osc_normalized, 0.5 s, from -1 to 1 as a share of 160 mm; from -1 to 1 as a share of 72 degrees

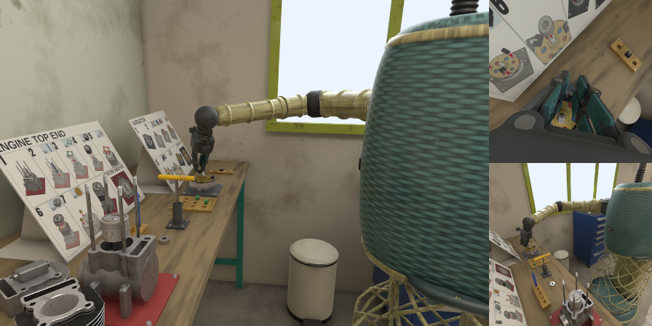R 833 -323 97, 36 -34 -87, -67 -74 1, 16. Base. Camera 164 753 422, 39 -89 -24, -92 -40 2

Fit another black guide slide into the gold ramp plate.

[0.007, -0.013, -0.069, 0.011, 0.011, 0.000, 0.84, 0.000, 0.000, 0.000]
